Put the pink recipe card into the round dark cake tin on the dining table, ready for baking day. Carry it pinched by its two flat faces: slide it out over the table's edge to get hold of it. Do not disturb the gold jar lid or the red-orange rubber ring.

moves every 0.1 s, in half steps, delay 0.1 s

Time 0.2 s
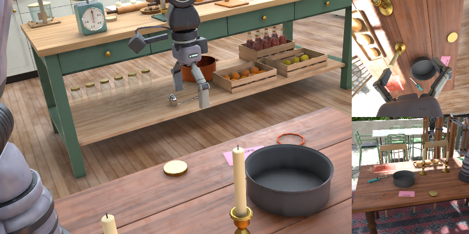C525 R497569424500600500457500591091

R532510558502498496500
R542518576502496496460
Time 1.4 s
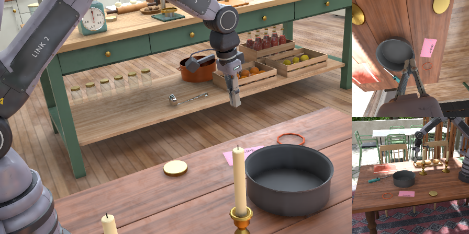C525 R523595474512599508448499586000

R538572567504494492500
R536574565504494492500
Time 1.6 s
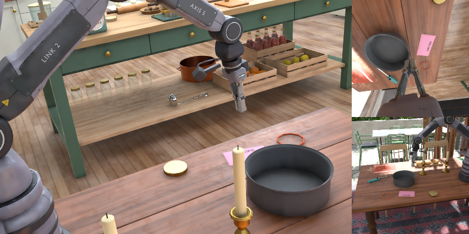C525 R527602482515598509447500585000

R534578562504496492500
R531578557505496494500
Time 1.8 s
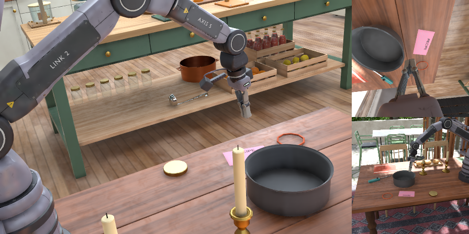C525 R531611489517598511445500584000

R526574547504496495500
R521564537502496496500
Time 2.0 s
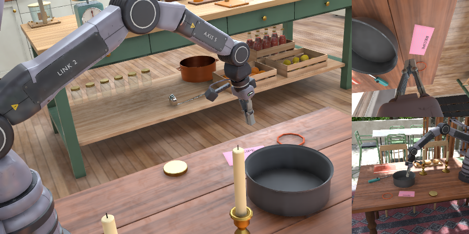C525 R534619495519597513444500583000

R517556527
R515554524
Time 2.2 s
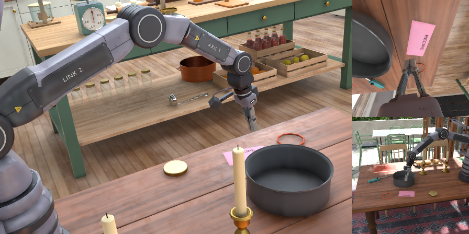C525 R536626498519597514443500582000

R512556521
R509556516
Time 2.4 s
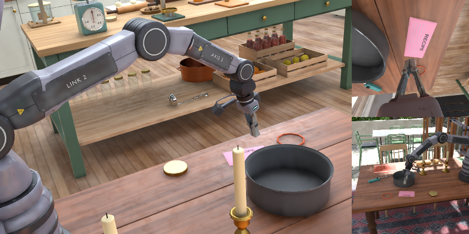C525 R538632501520597514443500582000

R506554513
R506548508
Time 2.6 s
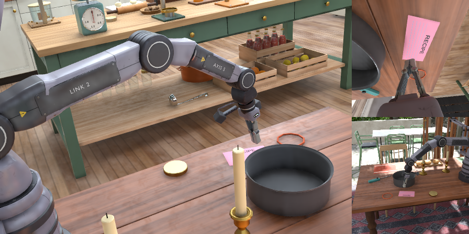C525 R539638502519597514443500582000

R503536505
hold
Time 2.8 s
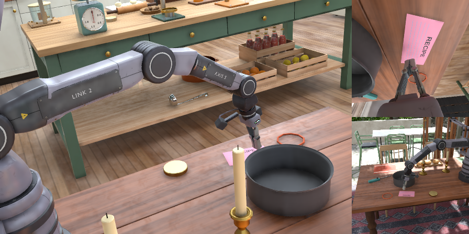C525 R539643503519597514443500582000

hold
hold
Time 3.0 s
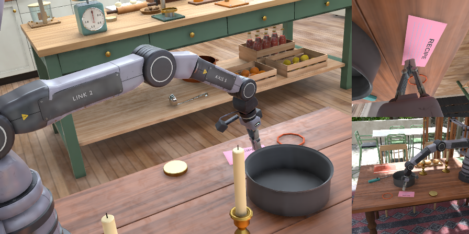C525 R539644503520597514443500582000

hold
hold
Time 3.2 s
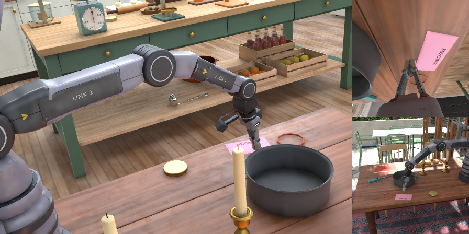C525 R539644503520597514443500582000

R502498516502500496500
R504498534506498491500
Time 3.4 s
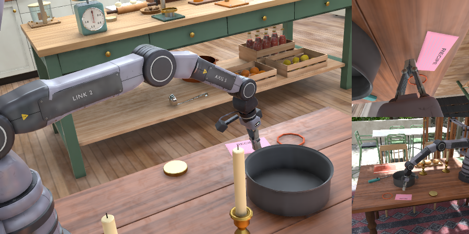C525 R539644504520597514443500582000

R506496547508494487500
R507494551511492485500
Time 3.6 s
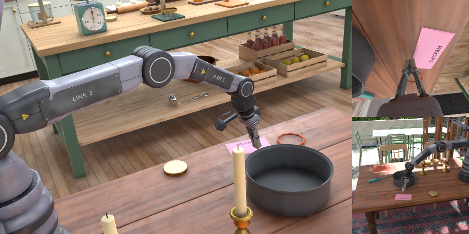C525 R540644508524596517442500582000

R505500545511494485500
R505506528509496489500
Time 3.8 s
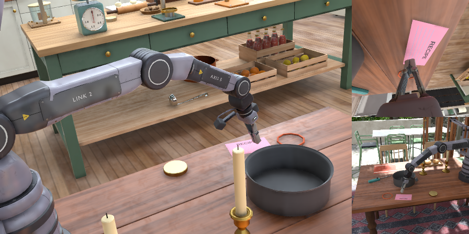C525 R541643514529593522440500580000

R502504513505498494500
hold
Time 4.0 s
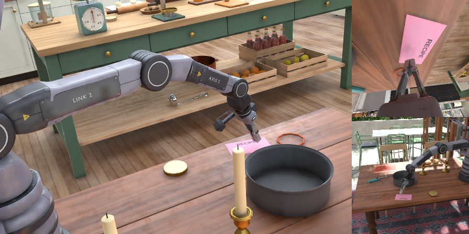C525 R541644516532592525439500579000

R500500500
hold
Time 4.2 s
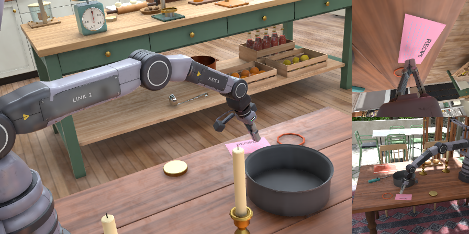C525 R541644516532591525439500579000

hold
R500504500
R500510500
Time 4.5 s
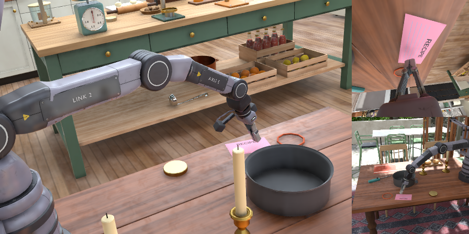C525 R541644516532591525439500579000

R500512500
R500512500
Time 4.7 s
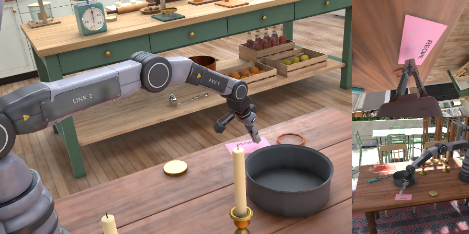C525 R541645516532591525439500579000

R500512500
R500512500
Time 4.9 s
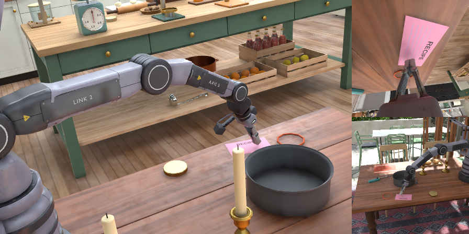C525 R541647516532591525439500579000

R500512500
R501510502
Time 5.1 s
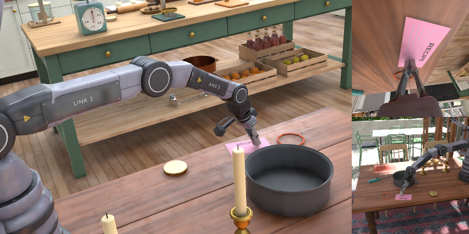C525 R541648516532591525439500579000

R500510500
R500512500
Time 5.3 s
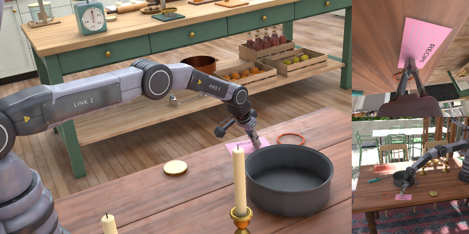C525 R541649516532591525439500579000

R500500500
hold
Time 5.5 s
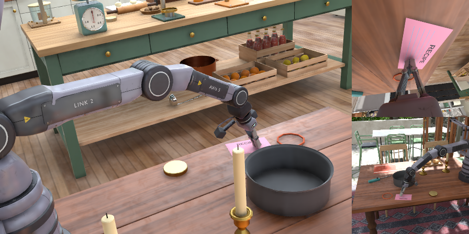C525 R541649516532591525439500579000

hold
hold
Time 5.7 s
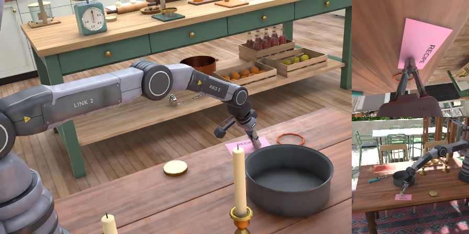C525 R541649516532591525439500579000

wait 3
R500506500
R497510500
R484510499497500502500
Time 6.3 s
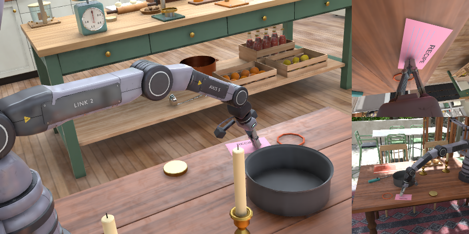C525 R541649516532591525439500579000

R470510499495500506500
R461510501494498509500
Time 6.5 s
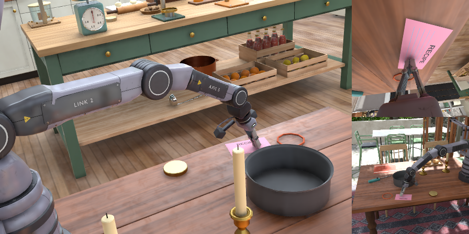C525 R540649516532591525439500579000

R460510499494500509500
R460510496494500509500
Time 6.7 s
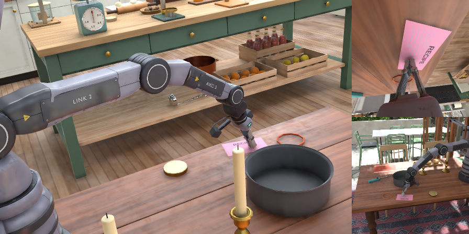C525 R537649517530593523439500579000

R459512497494500509500
R460512499494500509500
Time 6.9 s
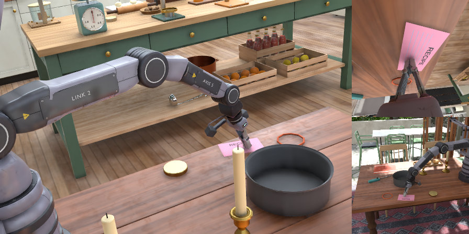C525 R533649516528594522439500579000

R460512499494500509500
R459512497494500509500
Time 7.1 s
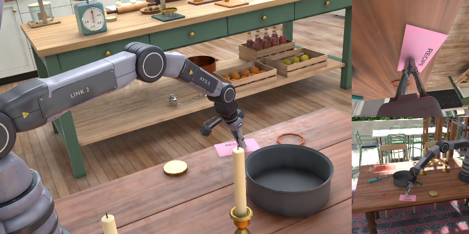C525 R529649516526595520439500579000

R457512499494500509500
R457512499494500509500
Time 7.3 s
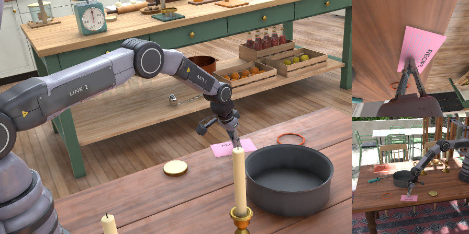C525 R526649516524595518439500579000

R460512499494500509500
R460512499493500510500
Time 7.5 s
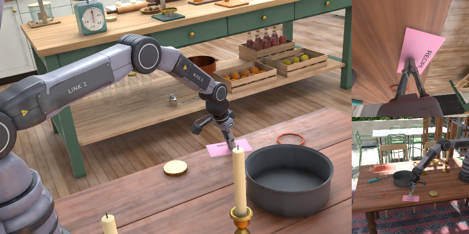C525 R522649516522596517439500579000

R459512497491500509500
R459512497493500507500
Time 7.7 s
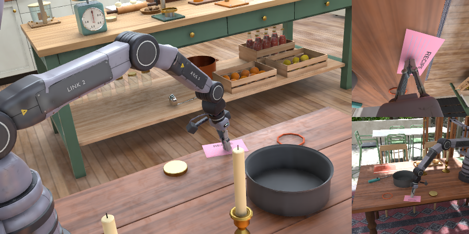C525 R518649516519597515439500579000

R459512497494500509500
R459512497494500509500
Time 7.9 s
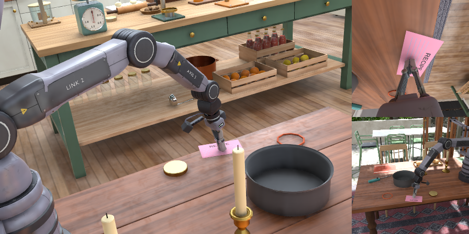C525 R514649516517598512439500579000

R459512497494498509500
R462512498495498506500
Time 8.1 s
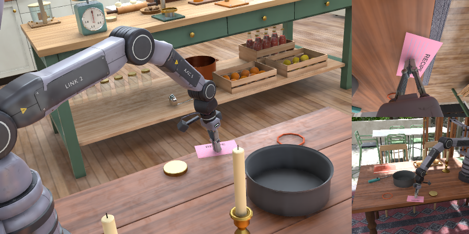C525 R511649516514598511439500579000

R466514497495500506500
R476512497
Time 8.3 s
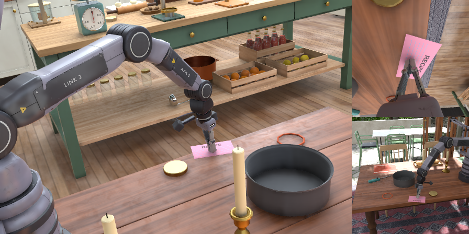C525 R507649516512599509438500579000

hold
R493512497
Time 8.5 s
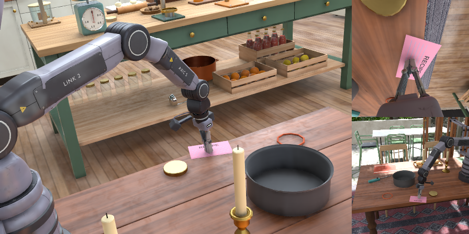C525 R505649516511599508439500579000

hold
R493512497
R485512496
R477512495
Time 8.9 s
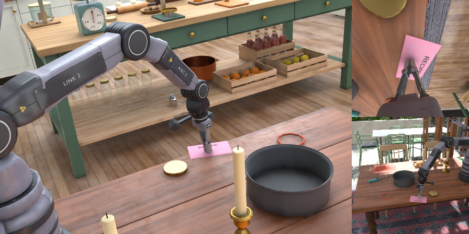C525 R505649516511599508439500579000

R474512494
R477512495
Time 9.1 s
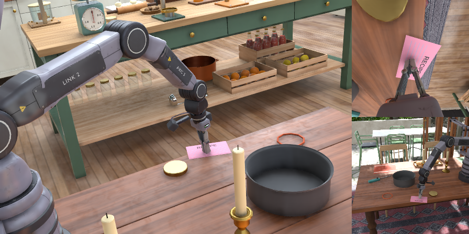C525 R503649516511599508439500579000

R485504496
R489494495498500501500
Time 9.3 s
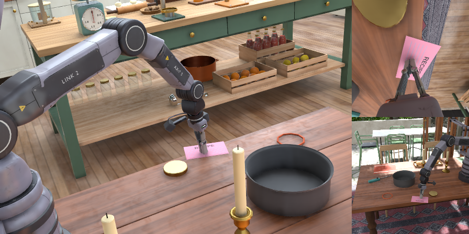C525 R501649516511599508439500579000

R490482503493498493500
R487472509486494483500
